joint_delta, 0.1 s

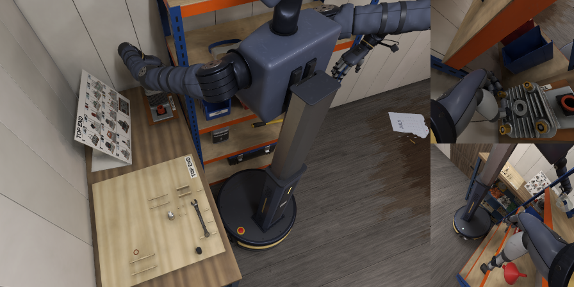R joints 72 143 -118 115 124 -70 -132, 18 -467 242, 0 0 -100, 13 99 0, 96, tips 15 -12 123, 21 106 124, 4 106 125, -13 107 122, -28 104 102. L joints 62 21 -57 32 96 -79 -94, 636 206 169, 1 0 -100, 6 100 0, 14, tips 17 -26 106, 17 -68 107, 6 -43 74, -10 -41 64, -21 -39 59. Torso joints 931. Base. Camera -420 559 1135, 47 -30 -83, -58 -81 -4

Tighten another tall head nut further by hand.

Rt500500500i500500500m500500500r500500500 L499503500504500500502501t501500500i500500500m500500500r500500501l500500500 B500500500
